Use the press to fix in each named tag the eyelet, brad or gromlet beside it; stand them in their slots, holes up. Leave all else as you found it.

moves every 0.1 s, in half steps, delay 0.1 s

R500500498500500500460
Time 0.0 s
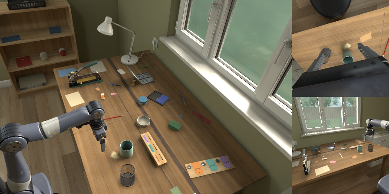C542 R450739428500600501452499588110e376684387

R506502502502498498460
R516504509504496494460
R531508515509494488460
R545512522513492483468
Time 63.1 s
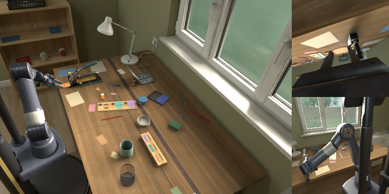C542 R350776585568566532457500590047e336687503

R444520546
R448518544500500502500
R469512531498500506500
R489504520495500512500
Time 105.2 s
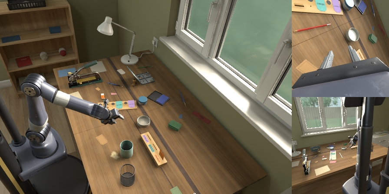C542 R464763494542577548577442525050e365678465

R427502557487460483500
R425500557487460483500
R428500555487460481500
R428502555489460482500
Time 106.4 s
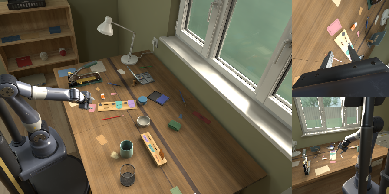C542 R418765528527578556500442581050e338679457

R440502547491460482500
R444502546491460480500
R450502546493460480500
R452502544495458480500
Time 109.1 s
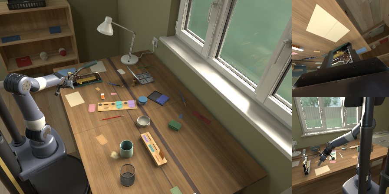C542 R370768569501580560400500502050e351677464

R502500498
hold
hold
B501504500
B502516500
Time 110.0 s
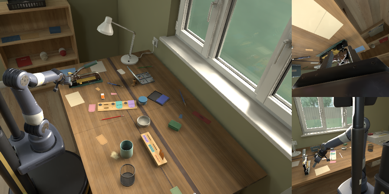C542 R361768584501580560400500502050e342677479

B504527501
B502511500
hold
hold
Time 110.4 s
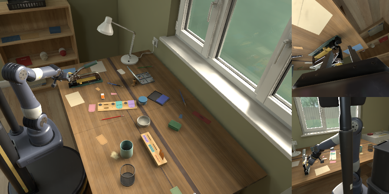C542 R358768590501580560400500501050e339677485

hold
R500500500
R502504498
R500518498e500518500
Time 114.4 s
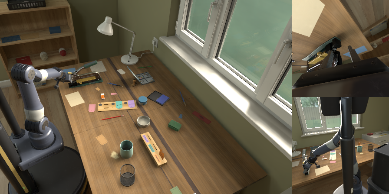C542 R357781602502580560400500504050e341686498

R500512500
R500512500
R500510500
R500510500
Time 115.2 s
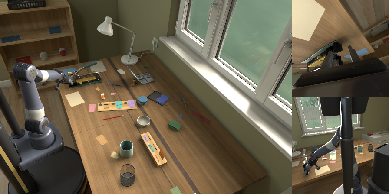C542 R357784602502580560400500504050e342686500

R502500494
R504494490
R504484490
R502476494
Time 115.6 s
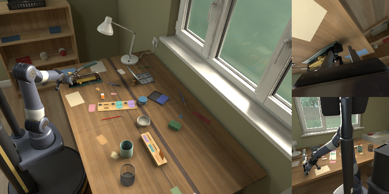C542 R357783600502580560400500503050e342686498

R500474498
R500480502
R500490504
R498496504
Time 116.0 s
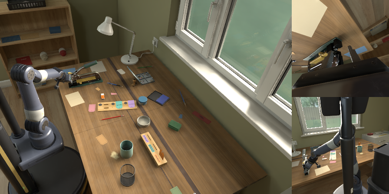C542 R357779601502580560400500503050e341686496

R498504504
R500508502
R500510500
R500510498
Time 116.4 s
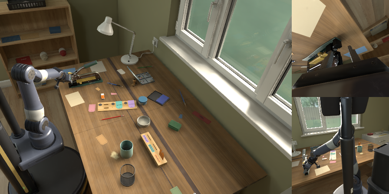C542 R357781601502580560400500503050e341686498

R500512500
R498510502
R498506504
R500504502
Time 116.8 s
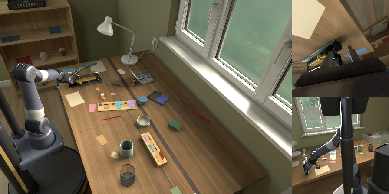C542 R357783602502580560400500503050e342686499

R500504500
R500504500
R500504498
R502504494
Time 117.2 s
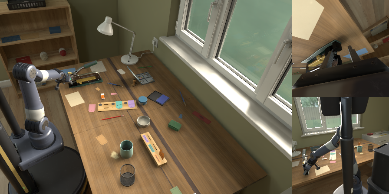C542 R356784602502580560400500503050e342686500

R504500490
R507494486
R509488482
R509484480
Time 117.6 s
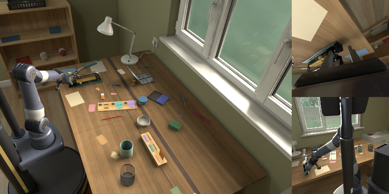C542 R358783600502580560400500504050e342686498

R509486482
R507490488
R504494492
hold
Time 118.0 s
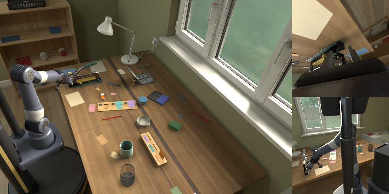C542 R359781597502580560400500503050e341685494

R502498498
hold
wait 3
R487498487
R475496479500504500500
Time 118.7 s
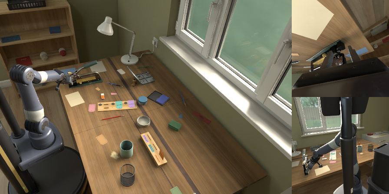C542 R359781597502580560400500504050e341685493

R477496483500510500500
R486498493500514500500
R494496504500520500500
R500496510500522500500
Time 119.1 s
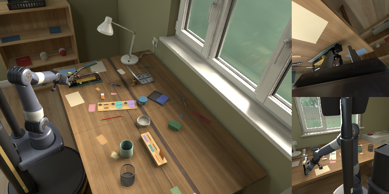C542 R355780594507580560401500512050e340685490

R502498510500524500500
R502498510500526500500
R502498510500528500500
R502498510502530500500
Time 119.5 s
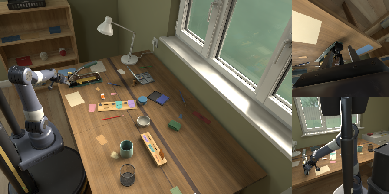C542 R354780596518580557404500530050e340685493

R500498510502534500500
R500496510500536500500
R500496508500536500500
R500496506502536498500
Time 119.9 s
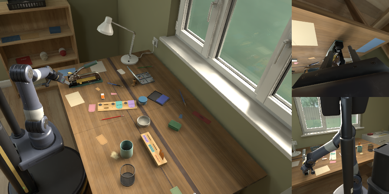C542 R354779599533580550417500555050e339686499

R498498506502536498500
R496498504500536500500
R494496504500536500500
R494496502502536500500
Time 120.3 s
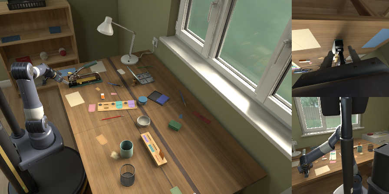C542 R353779600546580539435501576050e336687506

R494498502502536500500
R494498502500534500500
R496500502500534500500
R498500502500536500500
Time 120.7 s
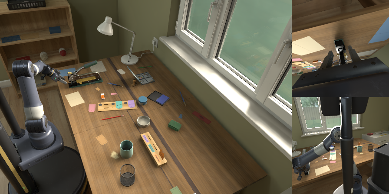C542 R352779601555579526457500590050e334689514

R502498504500536500500
R504498504500534500500
R504500504500534500500
R504500506500536500500
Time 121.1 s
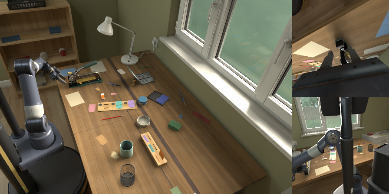C542 R352779602559580512479500598050e332693522

R502500506500536500500
R502500506500534500500
R500500506502536500500
R498500506502536500500
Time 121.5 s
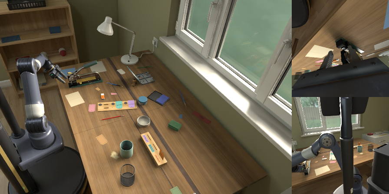C542 R352779604560580494510500600050e331697531

R496500506500536500500
R494500508500536500500
R492500508500534500500
R492500508500534500500
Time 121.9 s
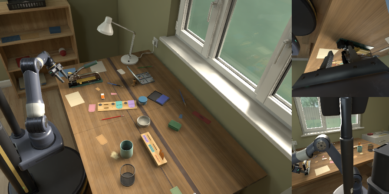C542 R351779606556580478536500593050e331703540

R490500508500534500500
R490502508500534500500
R504506508500530498500
R520512509500522500500
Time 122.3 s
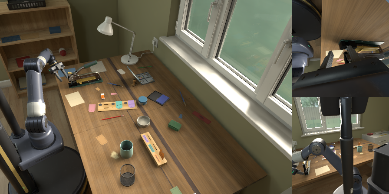C542 R349780607550580466556500583050e331709548

R524512505500512500500
R522508501
R514504501
R508502500
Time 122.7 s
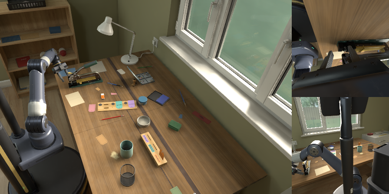C542 R353782609547579462563500578050e334711550

hold
hold
hold
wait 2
R501504486500498500500
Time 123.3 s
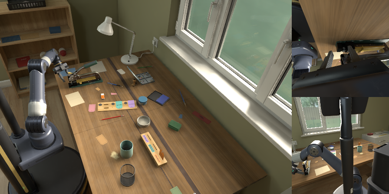C542 R354783609547579462562500578050e334711550

R503508476
R503508476502498500500
R503506482502498502500
R503504484
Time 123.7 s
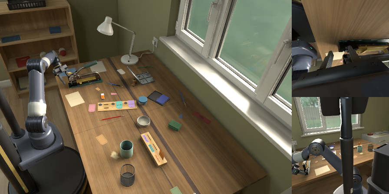C542 R355785604548580463561500579050e334708547

R505504486
R505504486
R507504486
R504506490
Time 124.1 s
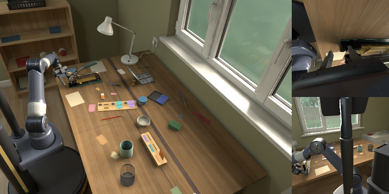C542 R356786602547580463561500579050e335706545

R502508496
R500510498
R500514498
R500516498
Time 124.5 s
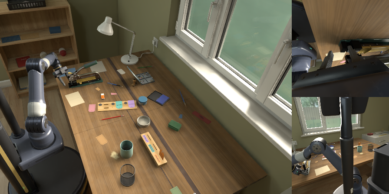C542 R355787602548580464561499580050e334707545

R502516496
R502514494
R504512494
R504510496
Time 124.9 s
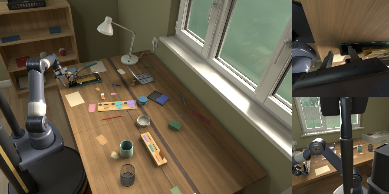C542 R355789603548580464560500580050e334708546

R502508496
R498504500
R496500504
R494490510
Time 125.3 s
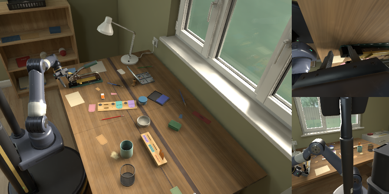C542 R355791603547580463561500579050e334709547

R493482514
R495476516
R495474514
R498478510
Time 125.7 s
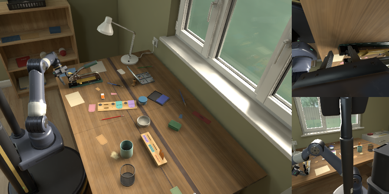C542 R354785607547580463561500579050e334710549

R498484506
R500490502
R500494500
hold
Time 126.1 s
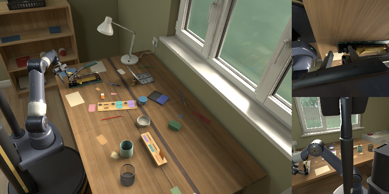C542 R353784608547580463561500579050e334710549

hold
R500498498
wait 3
R488486497500498500500
R474472495500496500464
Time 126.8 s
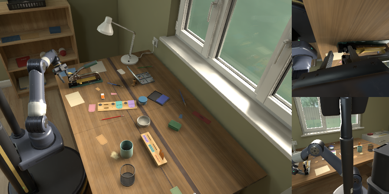C542 R353783608548580463561500580050e333710549

R463460484502490504500
R457460474502484510500
R461470466501476514500
R470482463501472516500
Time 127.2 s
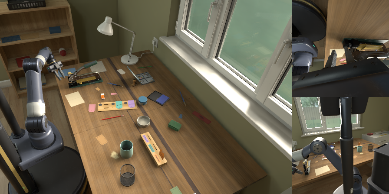C542 R344775603547583470550503586019e330703540

R474484459501470518500
R476484459501470520500
R490486454501470520500
R510486448501470520500
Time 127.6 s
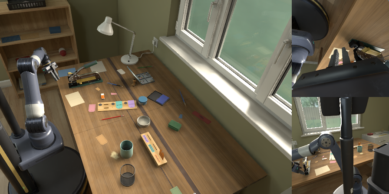C542 R339772594540590481528507596014e332694525

R544488448499474518500
R574490449499480514500
R592494454500488508500
R598496462500494504500
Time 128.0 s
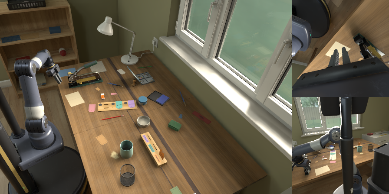C542 R353770583533593487512509599014e338688511

R601498468500496502500
R601498468500496502500
R601500470500496502500
R603500468500496502500
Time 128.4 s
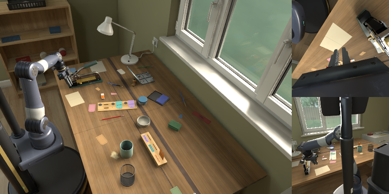C542 R379770576531594488508510599014e343687505

R601498470
R601498470500496500500
R601500470500496502500
R601500470500498502500
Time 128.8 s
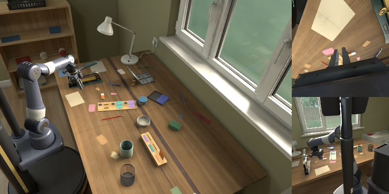C542 R401770570530595489505509599014e347687504

R601500470500498500500
R603500470500496500500
R601498470500494502500
R599500468500492504500
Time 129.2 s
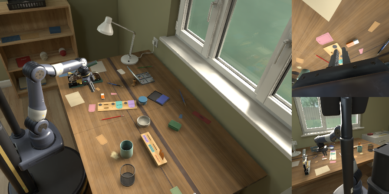C542 R420770565529595490502510600014e354689506

R597504468502486508500
R596506466501482512500
R580508465501476514500
R563508469501472516500
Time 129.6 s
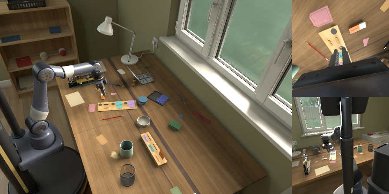C542 R441772558521598495488508599014e365692508

R545508472501470518500
R531508473501468518500
R523508473501470518500
R521512475501472518500
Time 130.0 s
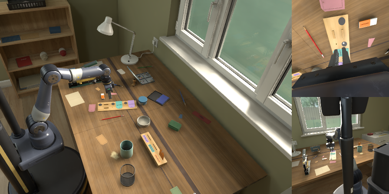C542 R449774551507600499463503593014e374695508

R517528479501476516500
R513542485502482510500
R506538492
R500526496500498502500
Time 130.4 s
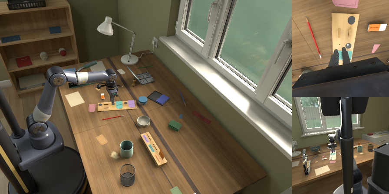C542 R452782549500600500453500588014e380698509

R498514498
R500508500
hold
hold
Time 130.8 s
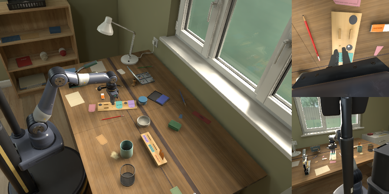C542 R452783549500600500453500588014e381699509

R498498498
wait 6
R498498498
hold
hold
hold
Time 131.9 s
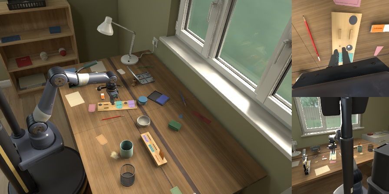C542 R452783548500600500453500588014e381699509

R500514500
R502530500
R502534500
R502530498
